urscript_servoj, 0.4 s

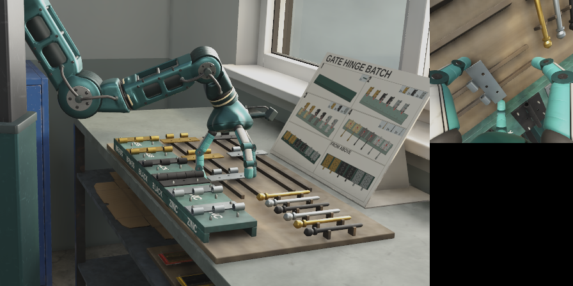R joints 84 23 91 13 -82 126, 113 -489 39, -30 -15 -94, -80 57 17, 121, tips 0 -69 152, 59 34 153, -60 34 152. Torso joints 725. Base. Camera -1248 -491 476, 96 3 -26, 5 -100 5
servoj([1.4576, 0.3938, 1.5813, 0.2310, -1.4311, 2.2017])
rq_move(46)
set_thumb([0.000, -0.069, 0.152])
set_index([0.059, 0.034, 0.153])
set_middle([-0.060, 0.034, 0.152])
set_torso([0.725])
set_base([0.000, 0.000, 0.0000])

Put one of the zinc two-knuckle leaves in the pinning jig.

servoj([1.4566, 0.3869, 1.5821, 0.2285, -1.4184, 2.1995])
rq_move(76)
set_thumb([0.000, -0.068, 0.152])
set_index([0.045, 0.026, 0.153])
set_middle([-0.057, 0.033, 0.152])
set_base([0.000, 0.000, 0.0001])
